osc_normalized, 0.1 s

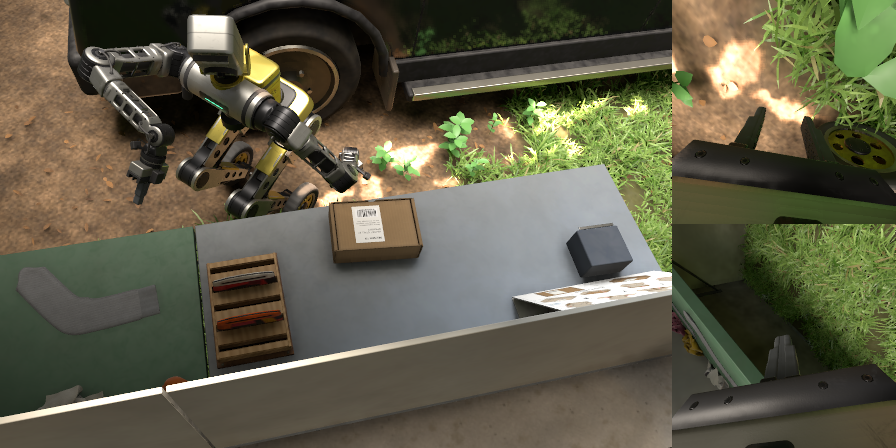R 492 37 748, 67 1 -74, -74 -1 -67, 0. L -256 311 197, -7 0 -100, 97 -23 -7, 50. Base. Camera 917 949 2146, -43 -25 -87, -57 82 5

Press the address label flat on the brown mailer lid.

[0.000, 0.000, 0.000, 0.000, 0.000, 0.000, 0.99, 0.000, 0.000, 0.000, 0.000, 0.000, 0.000, 0.09, 0.000, 0.000, 0.000]
